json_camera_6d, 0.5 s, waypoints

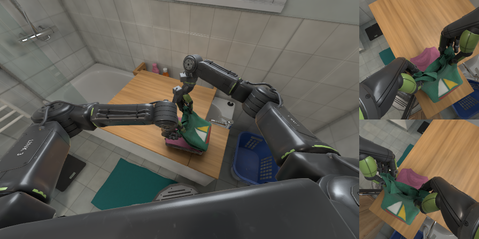R 47 -36 622, 43 84 33, -81 20 54, 5, tips 17 38 123, 21 58 125, 4 58 125, -13 53 122, -28 55 109. L 11 49 562, 63 41 67, 72 3 -70, 3, tips 13 -38 123, 21 -56 125, 4 -57 124, -13 -51 122, -28 -53 109. Base. Head -8 55. Camera 1424, 0 -57 -82
{"right": {"position": [0.047, -0.036, 0.622], "rotation": [-0.394, 0.501, -0.771, -0.815, 0.199, 0.545], "gripper": 0.005, "thumb": [0.017, 0.038, 0.123], "index": [0.021, 0.058, 0.125], "middle": [0.004, 0.058, 0.125], "ring": [-0.013, 0.053, 0.122], "little": [-0.028, 0.055, 0.109]}, "left": {"position": [0.011, 0.049, 0.562], "rotation": [0.302, -0.914, 0.273, 0.718, 0.030, -0.695], "gripper": 0.003, "thumb": [0.013, -0.038, 0.123], "index": [0.021, -0.056, 0.125], "middle": [0.004, -0.057, 0.124], "ring": [-0.013, -0.051, 0.122], "little": [-0.028, -0.053, 0.109]}, "base": [0.000, 0.000, 0.000], "head": [-0.140, 0.961]}

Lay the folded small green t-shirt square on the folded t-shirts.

{"right": {"position": [0.030, -0.030, 0.640], "rotation": [-0.394, 0.502, -0.770, -0.813, 0.200, 0.546], "gripper": 0.000, "thumb": [0.017, 0.050, 0.119], "index": [0.020, 0.048, 0.122], "middle": [0.004, 0.054, 0.124], "ring": [-0.013, 0.053, 0.122], "little": [-0.028, 0.056, 0.109]}, "left": {"position": [-0.006, 0.055, 0.579], "rotation": [0.254, -0.923, 0.289, 0.705, -0.027, -0.709], "gripper": 0.000, "thumb": [0.017, -0.052, 0.118], "index": [0.021, -0.047, 0.122], "middle": [0.004, -0.054, 0.123], "ring": [-0.013, -0.052, 0.122], "little": [-0.028, -0.053, 0.109]}, "base": [0.000, 0.000, 0.000], "head": [-0.139, 0.961]}
